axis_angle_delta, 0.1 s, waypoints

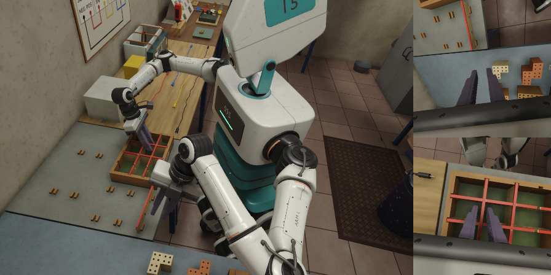R 359 -235 894, -31 18 -93, 50 87 0, 22. L 411 186 1063, 32 -5 -95, -82 49 -30, 22. Base. Camera 484 578 1733, -31 -66 -69, -93 35 9

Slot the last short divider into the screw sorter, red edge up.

right position: 0.0 0.1 3.0; rotation: -0.87 0.42 -0.26 0.4
left position: 0.0 -0.1 0.0; rotation: -0.16 0.87 0.46 0.4
base: 0.0 0.0 0.0
